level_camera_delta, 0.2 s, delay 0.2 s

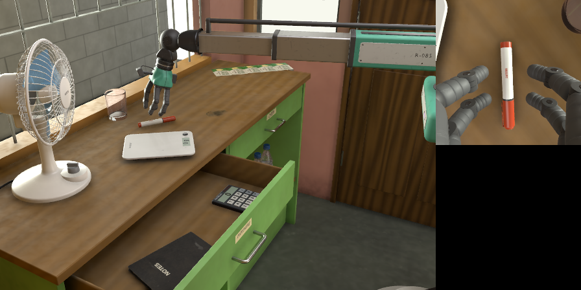R -236 599 1478, -30 95 -9, -40 -4 91, 42, tips 18 -29 146, 18 29 146, -18 29 146, -18 -29 147. Camera 805, -1 45 89, 100 2 0

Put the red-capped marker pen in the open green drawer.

R500538500t500500500i500500500m500500500r500500499
